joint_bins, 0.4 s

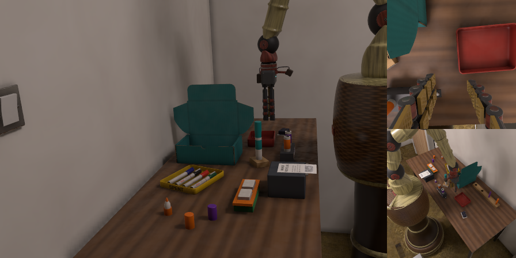R joints 22 14 41 108 2 18 -20, 430 -154 151, 0 1 -100, -6 -100 -1, 50. Torso joints 366. Base. Camera 354 1453 531, 23 -94 -26, -97 -22 -7

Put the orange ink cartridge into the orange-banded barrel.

147 156 112 87 128 157 109 96 128 128 128 128
